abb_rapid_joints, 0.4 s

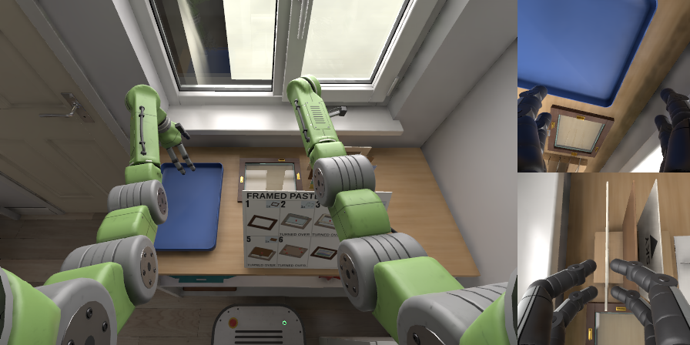R joints -7 37 35 20 7 -111 -137, 675 -246 206, 7 -49 -87, -100 -2 -7, 15, tips 18 -16 146, 18 16 147, -18 16 146, -18 -16 147. L joints 12 35 17 49 56 -124 -131, 645 267 170, 6 -20 -98, 96 27 0, 126, tips 18 74 147, 18 -74 147, -18 -74 147, -18 74 147. Torso joints 818. Base. Head 0 56. Camera 107 1 852, 55 0 -83, 0 -100 0
T_ROB_R: MoveAbsJ [-7.3,37.1,35.1,19.7,6.8,-111.3,-137.4], vmax, fine, tool0;
T_ROB_R: g_MoveTo 15.1;
T_ROB_R: Set_thumb [18.4,-15.5,146.1];
T_ROB_R: Set_index [18.4,15.5,146.6];
T_ROB_R: Set_middle [-18.4,16.0,146.4];
T_ROB_R: Set_ring [-18.4,-15.6,146.9];
T_ROB_L: MoveAbsJ [12.3,35.3,17.1,48.9,55.8,-124.5,-130.7], vmax, fine, tool0;
T_ROB_L: g_MoveTo 126.1;
T_ROB_L: Set_thumb [18.4,74.0,146.6];
T_ROB_L: Set_index [18.4,-74.1,146.5];
T_ROB_L: Set_middle [-18.4,-74.1,146.5];
T_ROB_L: Set_ring [-18.4,74.1,146.5];
Set_torso [818.1];
Set_base [0.0,0.0,0.0];
Set_head [0.0,56.2];

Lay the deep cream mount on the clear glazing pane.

T_ROB_R: MoveAbsJ [-7.3,37.7,33.7,19.5,6.2,-110.0,-137.5], vmax, fine, tool0;
T_ROB_R: g_MoveTo 14.7;
T_ROB_R: Set_thumb [18.4,-15.3,146.1];
T_ROB_R: Set_index [18.4,15.2,146.5];
T_ROB_R: Set_middle [-18.4,16.1,146.4];
T_ROB_R: Set_ring [-18.4,-15.0,146.8];
T_ROB_L: MoveAbsJ [12.3,35.4,17.1,48.9,55.8,-124.4,-130.7], vmax, fine, tool0;
Set_base [0.1,0.0,0.0];
